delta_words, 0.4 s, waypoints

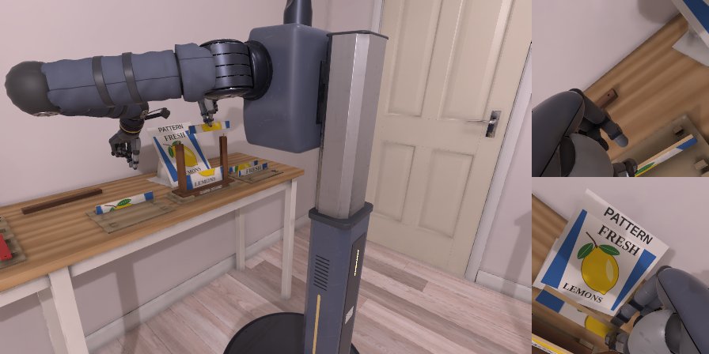R -216 169 1114, 3 100 3, -71 -1 71, 0, tips 15 38 125, 16 55 126, 6 44 71, -10 40 63, -21 40 57. L -437 281 925, -1 100 0, 74 0 -68, 5, tips 15 -32 124, 16 -62 126, 7 -43 75, -9 -40 66, -21 -39 59. Base. Camera 435, 1 33 95, 100 -2 0

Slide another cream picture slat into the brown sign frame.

R left 26 down 16 near 28t502503499i501496499m500500500r500500499l500500499 L left 21 down 71 near 12 cw 1 close 1t500500500i500500500m500500500r500500500l500500500 B500500500
